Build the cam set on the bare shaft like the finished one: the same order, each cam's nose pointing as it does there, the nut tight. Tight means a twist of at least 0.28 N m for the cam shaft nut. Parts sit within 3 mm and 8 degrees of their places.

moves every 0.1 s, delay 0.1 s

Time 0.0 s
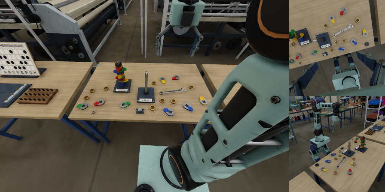C552 R538560358500600500600500495138e537500270

hold
B500502500
B501506500
B502511500
B503517500
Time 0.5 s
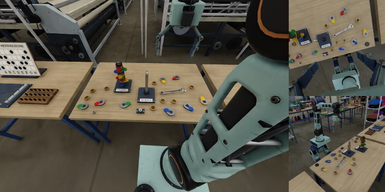C552 R537560358500600500600500495138e537500270

B504522500
B505526500
B506530500
B507533500
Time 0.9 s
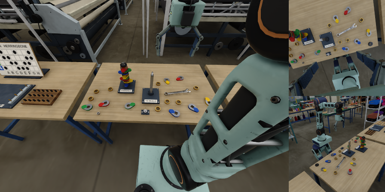C552 R537560358500600500600500495138e537500270

B507535500
B507535500
B507536500
B506536500
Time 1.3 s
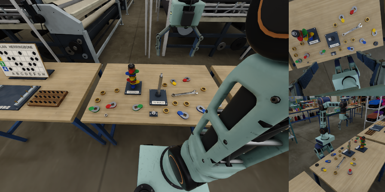C552 R538560358500600500600500495138e537500270

B506534500
B506531500
B506528500
B505524500
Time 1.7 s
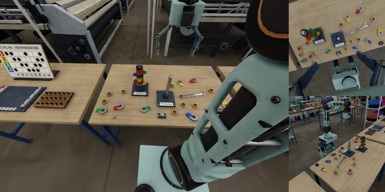C552 R538560358500600500600500495138e537500270

B503519500
B502514500
B502509500
hold
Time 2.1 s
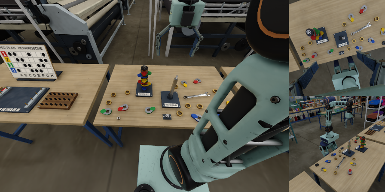C552 R538560358500600500600500495138e537500270

hold
hold
hold
hold
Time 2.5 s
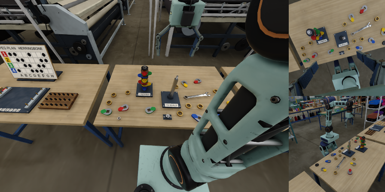C552 R538560358500600500600500495138e537500270

R506505499501498500500
R513511498502496500500
R524519497504494500500
R532527496505491500500
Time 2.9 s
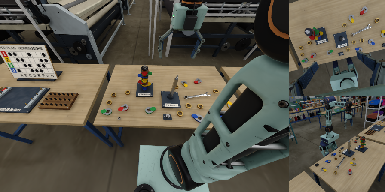C552 R543564357500600504600500501138e539500267

R539533494506489500500
R544536494507488501496
R547538492507488501500
R548538491507488501460
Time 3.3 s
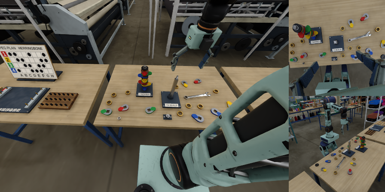C552 R559578355497599511599501516134e541499262

R545535490507487501460
R543534489508487501460
R541533489507488502463
R540534490506488502500
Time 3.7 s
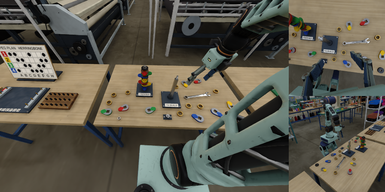C552 R581595350491597522593501537088e543499264

R538534492506489502500
R537534492506489502500
R539535491505489502500
R541538491505489502500
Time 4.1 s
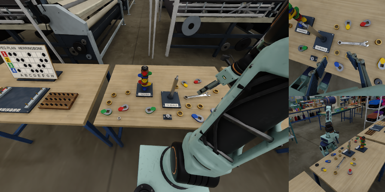C552 R596608347483595527587501550080e546501276

R543539491506489503500
R544540490506488503500
R545541490506488503500
R543540491505489503500
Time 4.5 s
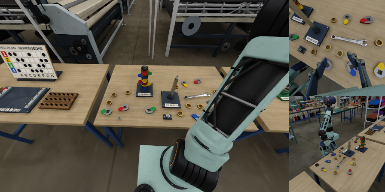C552 R614626343473591531577501564080e561511295

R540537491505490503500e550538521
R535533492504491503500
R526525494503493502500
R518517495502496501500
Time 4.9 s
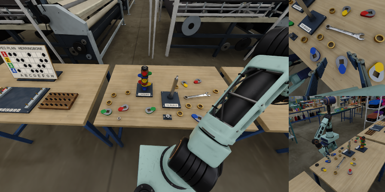C552 R632642339462587531565501576080e587531305

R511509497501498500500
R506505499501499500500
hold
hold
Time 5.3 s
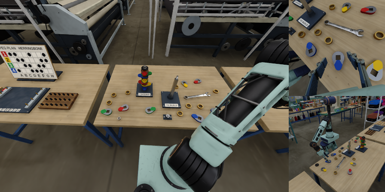C552 R635645338461586532564500577080e591534305

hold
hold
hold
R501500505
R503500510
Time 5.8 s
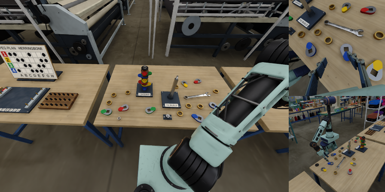C552 R635645338461587532564500577080e591534305

R502500512
R501499511
R500498507
R501499504
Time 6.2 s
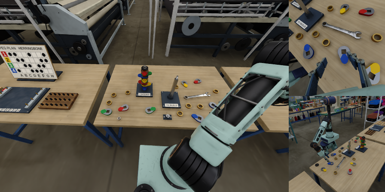C552 R636645342461587532564500577080e591536307

R501499502
R501500501
hold
hold
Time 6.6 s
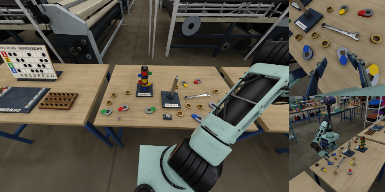C552 R636645344461587532564500577080e591536307

hold
R501501506
R502502513
R503502517
R503501516500499500500
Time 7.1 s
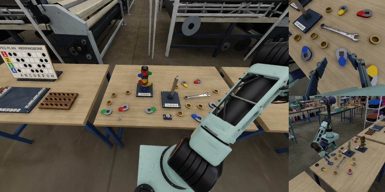C552 R637645347461587532564500577080e592538308

R502499512
R501498507
hold
hold
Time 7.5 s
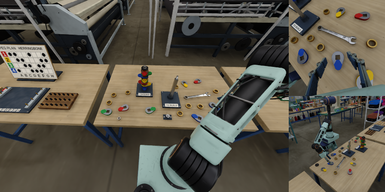C552 R638645352461587531563500578080e592539309

hold
hold
R500500500
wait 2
R497507502
R494515504e498506507
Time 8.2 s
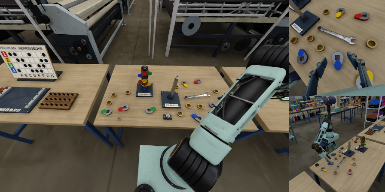C552 R637646352461587532563500578080e592539310

R494519504500499500500
R497518503
R499513501
R500508500
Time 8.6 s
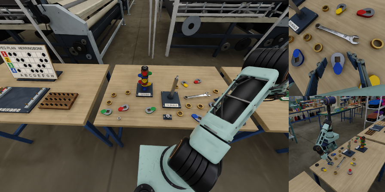C552 R635653353461586531562500578080e592542312

R500503500
hold
hold
R500500500500500500471
hold
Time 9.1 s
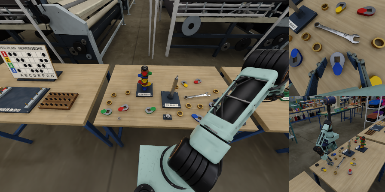C552 R635654353461586531562500578080e593543312

hold
hold
hold
hold
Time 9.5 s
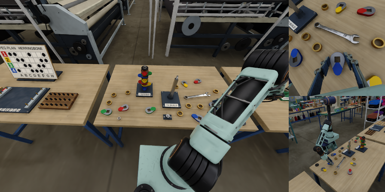C552 R636654353461586531562500578055e593543312

hold
hold
R497493500500501500500
R493484502500502500500
R484471505500505500500
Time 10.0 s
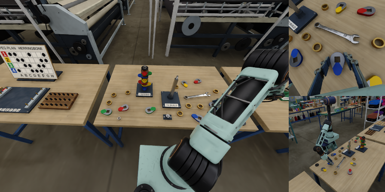C552 R634652353461586532563500577055e591541311

R474463507499508500500
R463457510499511500500e457458491
R457456511500513500500e452457486
R456457513500513500500
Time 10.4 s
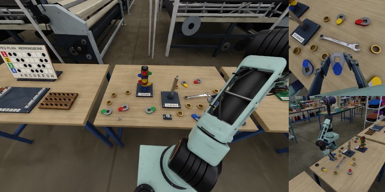C552 R624638356466587536572500569055e579528309

R455458514499514501500
R454460516499514501500
R453461518500513501500
R451462517500513500500
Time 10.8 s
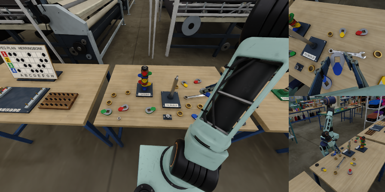C552 R602618363476587543587500550055e554508293

R451463515500514500500
R454464512500513501500
R457466511500512501500
R461469510500511501500
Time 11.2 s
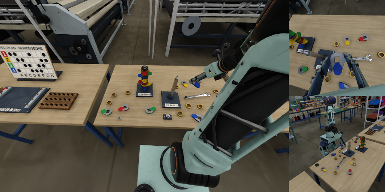C552 R581602369485587547595499532055e543501272

R467474508500510501500
R476481506500508501500
R485488504500505501500
R492493502
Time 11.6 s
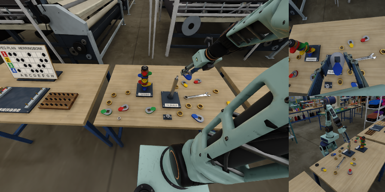C552 R568593373491587549598499519055e542499263

R495496501
hold
R500499500500501500500
hold
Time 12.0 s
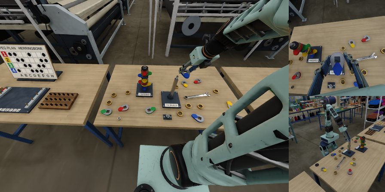C552 R566591373491587549598500518055e542499262

hold
hold
R492499498
R484500496
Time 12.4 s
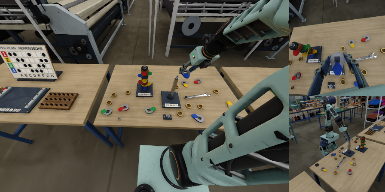C552 R565591373491587549599500517055e542499261

R477502495
R475506495
R482511496
R491517497
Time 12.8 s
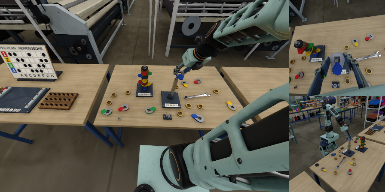C552 R557593371492587549599500517055e542499258

R497518499
R499516500
R500513500
R500513499
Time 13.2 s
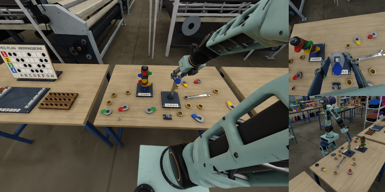C552 R555601371491587549599500517055e542499260

R500521500
R500530500
R500538501
R500545501
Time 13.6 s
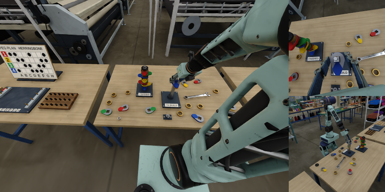C552 R555613371491587549599500517055e540500270

R500546500
R500542500
R500537500
R500535500e505511531
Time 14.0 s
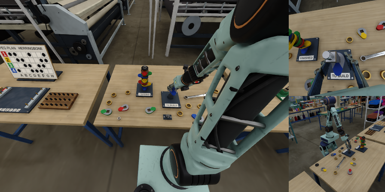C552 R555632371492587549599500517055e541503285

R500530499e504511528
R500525499
R500517500
R500510500
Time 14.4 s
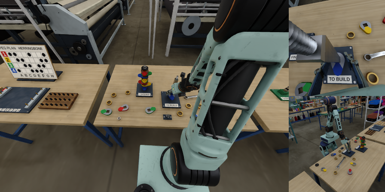C552 R555643371492587549599500517055e542507293

R500504500
R500502499
hold
R500500500
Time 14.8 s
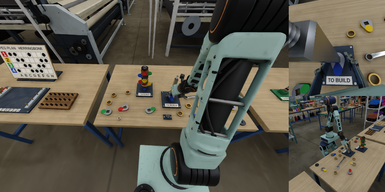C552 R556645370492587549599500517055e542508297

hold
hold
R500500500500500500517
hold
hold
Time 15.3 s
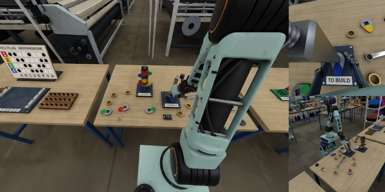C552 R556645371492587549599500517065e542508297

hold
hold
hold
R501497497
R503493492
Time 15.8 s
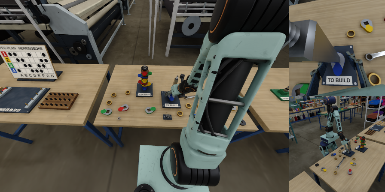C552 R556645370492587549599500517072e542508296

R511488485500499500500
R521486477500498500500
R532490472500498500497
R543496469500498500500
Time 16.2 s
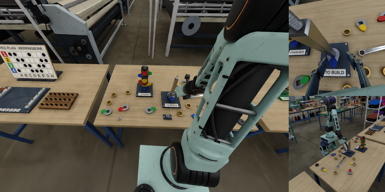C552 R565640361491587549598500519071e545505288

R546504471500498500495
R544509477500498500500
R536511484
R527510489
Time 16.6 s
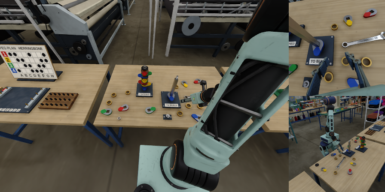C552 R581642351489586549598500522066e551506289

R516507494
R509503497
R505502498500500500500
hold
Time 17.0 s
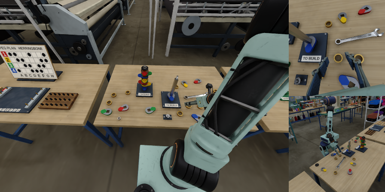C552 R588644349489587549598500522066e556508293

hold
hold
hold
hold
R499507503
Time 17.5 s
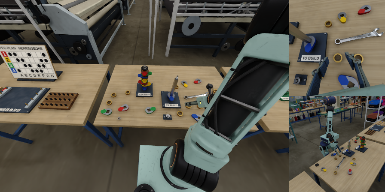C552 R588645349489587549598500522066e556509293

R499514506
R499519506
R499518504
R500513502
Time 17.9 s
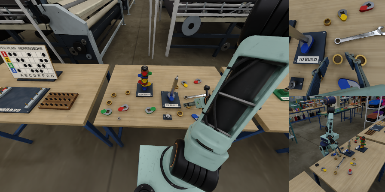C552 R588652351489587549598500522066e559513300

R501507500500500500471
R500503500
hold
hold
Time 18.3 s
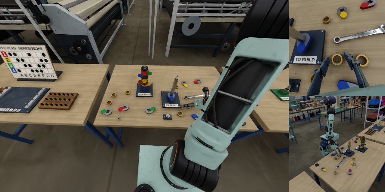C552 R588654351489587549598500522049e560514302

hold
hold
R500499500
R500492500
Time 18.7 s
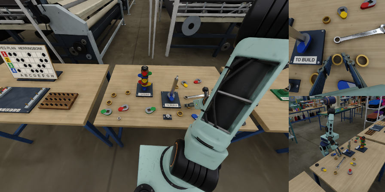C552 R588654351489587549598500522040e560514302

R500483501
R498471503500498500500
R496459506500496500500
R492449509500495500500
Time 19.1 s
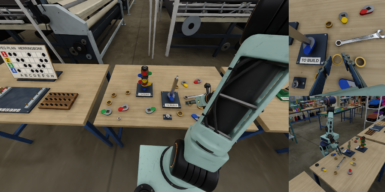C552 R587644352488587549597500524040e557510295

R489443512500494500500
R487443514500494500500
R484444517500494500500
R479446519500493501500
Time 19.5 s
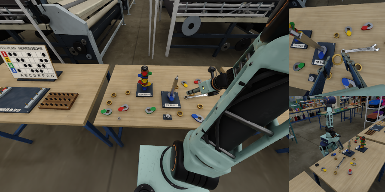C552 R581617359484587547594499533040e546501275

R476448521500493501500
R473452523500494500500
R470457524500494500500
R469468522500495501500
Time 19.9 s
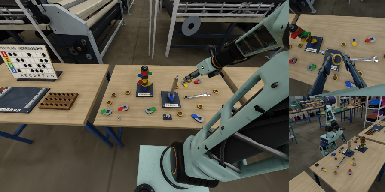C552 R569595368480587545591500542040e543500267

R472480519501496501500
R478490514
R486497508501498500500
R492501504
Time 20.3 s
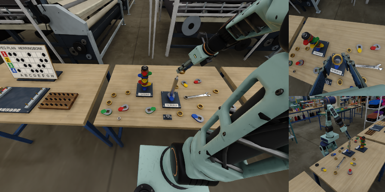C552 R560590374477587544589500546040e542500267

R496502502
hold
R500501500
hold
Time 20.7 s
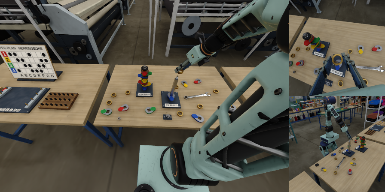C552 R558591375477587545589499547040e542500268

R500500500
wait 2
R496500494
R492502489
R492508489
